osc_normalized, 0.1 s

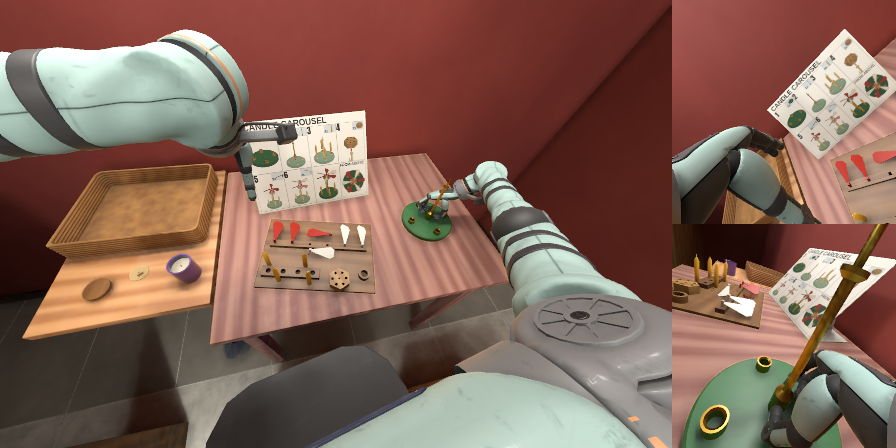R 461 -508 31, -26 32 -91, 77 64 1, 14, tips 14 21 91, 14 58 91, 5 37 62. L 468 -1 335, 0 0 -100, -100 0 0, 81, tips 13 10 103, 18 -89 104, 3 -90 105. Camera 132 -30 604, 55 -24 -80, -35 -94 4

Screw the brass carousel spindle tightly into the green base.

[-0.003, 0.000, 0.001, 0.000, 0.000, 0.000, 0.65, 0.000, 0.000, 0.000, 0.000, 0.000, 0.000, 0.000, 0.000, 0.000, 0.000, 0.000, 0.000, 0.000, 0.000, 0.000, -1.00, 0.000, 0.000, 0.000, 0.000, 0.000, 0.000, 0.000, 0.000, 0.000]
